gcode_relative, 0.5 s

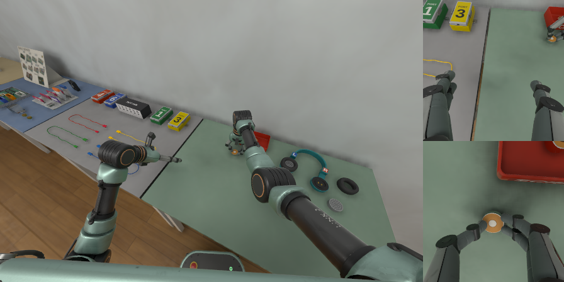R 639 -105 825, 0 0 -100, -25 -97 0, 23, tips 0 -20 144, 12 20 146, -12 21 146. L 502 232 951, 58 -21 -78, -35 -94 0, 126, tips 0 75 145, 12 -74 147, -12 -74 147. Base. Camera 132 5 1461, 67 3 -74, 5 -100 0

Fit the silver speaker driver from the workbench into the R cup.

T1 G91 G1 X-5.1 Y-11.5 Z45.7 A0.1 B-0.4 C0.0 S7.6
T1 M100 (thumb) 0.0 6.3 -3.2
T1 M100 (index) 0.0 -5.1 -2.5
T1 M100 (middle) 0.0 -5.1 -2.5
T2 G91 G1 X0.3 Y0.0 Z-0.2
